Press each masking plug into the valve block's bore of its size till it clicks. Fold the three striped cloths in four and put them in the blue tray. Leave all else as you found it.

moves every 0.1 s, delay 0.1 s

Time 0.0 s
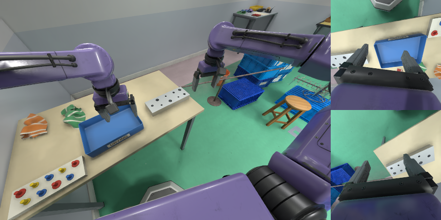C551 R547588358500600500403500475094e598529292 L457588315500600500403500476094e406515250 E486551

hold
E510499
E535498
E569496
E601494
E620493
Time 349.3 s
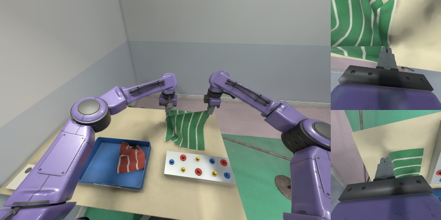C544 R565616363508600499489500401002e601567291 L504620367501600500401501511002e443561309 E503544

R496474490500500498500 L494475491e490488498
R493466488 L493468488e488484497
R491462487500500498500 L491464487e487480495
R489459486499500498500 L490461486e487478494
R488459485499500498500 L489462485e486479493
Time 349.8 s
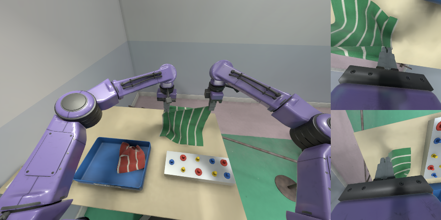C544 R562602359511599500489501401002e601560289 L501608363500600501401500511002e438555307 E503544

R487458485499499498500 L490463485e488480493
R486459486499499498500 L490464485e489480492
R486459486499500497500 L490465486500501501500e490481491
R486459486500500495500 L490466487e490483491
R485460487500500494500 L491468487499502500500
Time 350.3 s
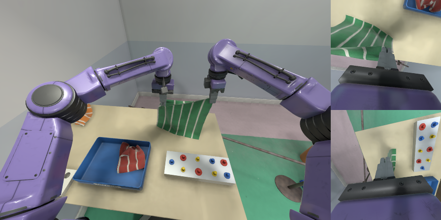C544 R556584353515599499489500401002e597549288 L497591356500600501401500511002e432545304 E503544

R483461487499500493500 L491468488499503500538
R481461488499500493500 L491470488
R480461488499500493500 L490470488500503500500
R480462488499500493500e463462486 L489472488500503500500
R480463488499500492500e458462483 L487474488500504500500
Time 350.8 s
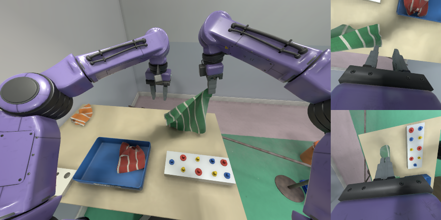C544 R548566347525597498489500401002e586534285 L492577351500600500401500515040e428538299 E503544

R481468489500500491500e458467482 L485481487502507499500
R484474491500500492500e462476485 L482489488505510498500
R487482493499500493500e469484488 L479497490508512496500e461508493
R490487495499500495500e476489491 L478502492510514495500e457515493
R492491496499499496500e480492493 L477505493511515495500e455519492
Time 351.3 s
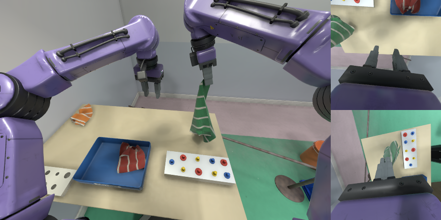C544 R540554343537593496489500401002e569520278 L485571346504600507404501529040e418536296 E503544

R494493497500499496500e483494493 L476507493511515495500e456522490
R494494496500500496500e483495494 L476508493511515495500
R495494496500500496500e484496495 L476509494511515494500
R495494497500500496500e486497496 L479509495512515494500
R496495498499500496500 L483510495511515494500
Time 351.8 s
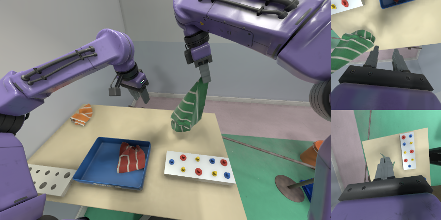C544 R538550341542590496489501401002e561517275 L474574343516596523414502551040e398546291 E503544

R497496498499500496500 L489510496511515494500
R499497498500500497500 L495510496510515494500
R499498498500500497500e491497496 L499511496509514492500
Re491497495 L502511495507514490500
R498499499 L503512495506514488500
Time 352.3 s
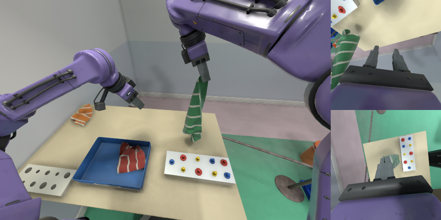C544 R536549340547588495489500401002e556517274 L470579341533589533428501570040e385557284 E503544

R498498499 L503513496506515488500
R498498499 L503514496507515488500
R499499499500499499500 L504515495506515488500
R499499499 L504516495506515488500
R499499498 L504517495506515488500
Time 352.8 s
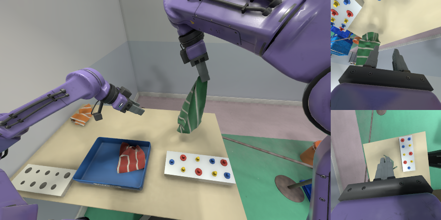C544 R536548340548587495490500401002e553516273 L472585339556577530447505585040e377567276 E503544

R499499499500500499500 L503518495507515488500
R500499499 L503518496507514488500
R500499499 L503519496506514488500
L503519496506514488500
R500499500500500499500 L503519497506513489500
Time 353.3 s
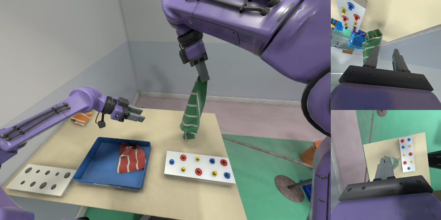C544 R535548339549587495490501401002e553516272 L473593337575562522469504595040e372574268 E503544

L502516498506511491500
L501513499504509493500
L501509499503507495500
R500500499 L501505499
L501502499
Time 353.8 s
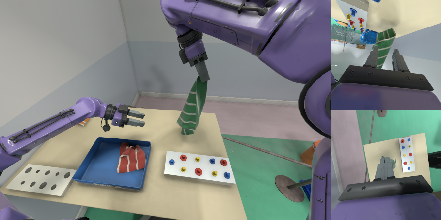C544 R535548339550586495489501401002e552516272 L474600336585551514484500599040e371578266 E503544

hold
hold
hold
hold
hold
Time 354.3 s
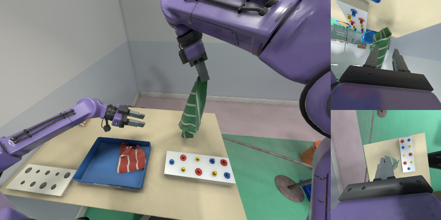C544 R535548339550586495489501401002e552516272 L474600336585550513485500599040e371578266 E503544

hold
hold
hold
hold
hold
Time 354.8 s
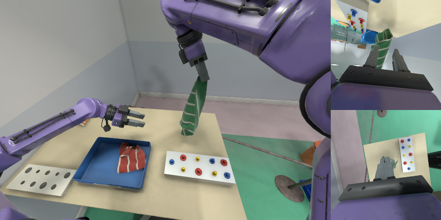C544 R535548339550586495489501401002e552516272 L474600336585550513485500599040e371578266 E503544

hold
hold
hold
hold
hold
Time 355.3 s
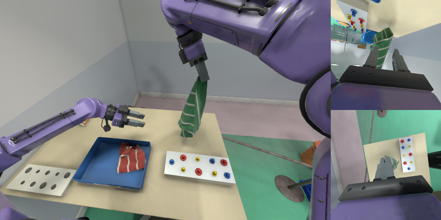C544 R535548339550586495489501401002e552516272 L474600336585550513485500599040e371578266 E503544

hold
hold
hold
hold
hold
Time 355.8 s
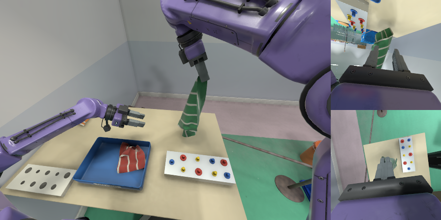C544 R535548339550586495489501401002e552516272 L474600336585550513485500599040e371578266 E503544

hold
hold
hold
hold
hold
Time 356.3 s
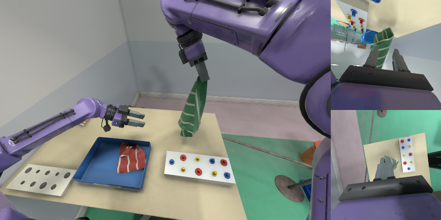C544 R535548339550586495489501401002e552516272 L474600336585550513485500599040e371578266 E503544

hold
hold
hold
hold
hold
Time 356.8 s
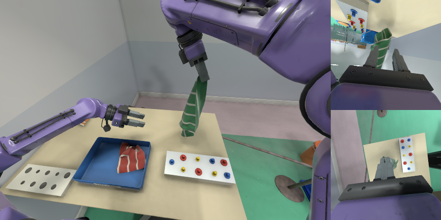C544 R535548339550586495489501401002e552516272 L474600336585550513485500599040e371578266 E503544

hold
hold
hold
hold
hold
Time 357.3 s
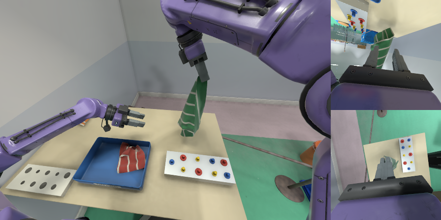C544 R535548339550586495489501401002e552516272 L474600336585550513485500599040e371578266 E503544

hold
hold
hold
hold
hold
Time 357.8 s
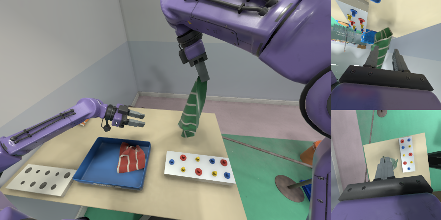C544 R535548339550586495489501401002e552516272 L474600336585550513485500599040e371578266 E503544

hold
hold
hold
hold
hold
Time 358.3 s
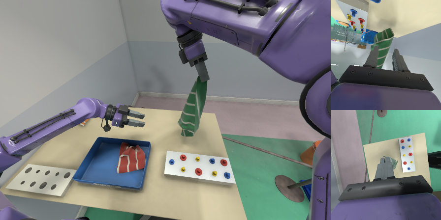C544 R535548339550586495489501401002e552516272 L474600336585550513485500599040e371578266 E503544

hold
hold
hold
hold
hold
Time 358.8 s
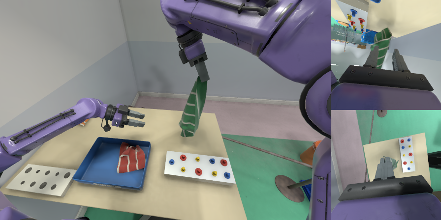C544 R535548339550586495489501401002e552516272 L474600336585550513485500599040e371578266 E503544

hold
hold
hold
hold
hold
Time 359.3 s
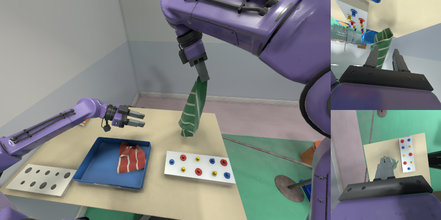C544 R535548339550586495489501401002e552516272 L474600336585550513485500599040e371578266 E503544

hold
hold
hold
hold
hold
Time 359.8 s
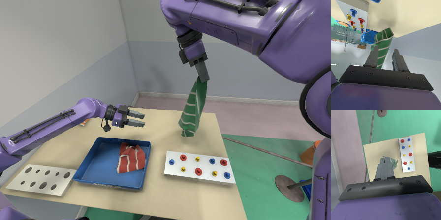C544 R535548339550586495489501401002e552516272 L474600336585550513485500599040e371578266 E503544

hold
hold
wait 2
R500500500
R500501500e502497501 L500501500e500501500
Re504494502 Le500498500
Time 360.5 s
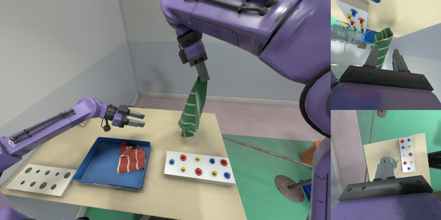C544 R535548339550586495489501401002e552516272 L474600336585550513485500599040e371578266 E503544

Re506490503 Le500494500
Re507487503 Le500490500
Re508484503 Le500487499
Re509482504 Le500485500
Re510481505 Le500483500
